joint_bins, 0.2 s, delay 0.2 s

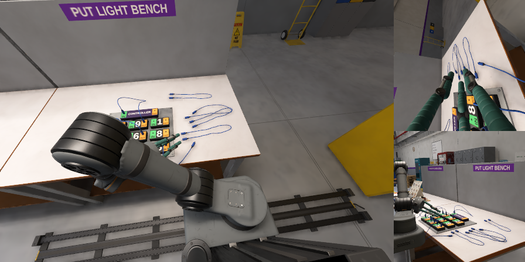R joints -72 -3 29 138 -80 85 -6, 365 207 157, 63 -64 -44, -77 -45 -46, 29. Torso joints 699. Base. Head -8 55. Camera 12 157 714, 57 -8 -82, -14 -99 0

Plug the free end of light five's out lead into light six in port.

128 128 127 129 128 128 128 57 128 128 120 128 128 128
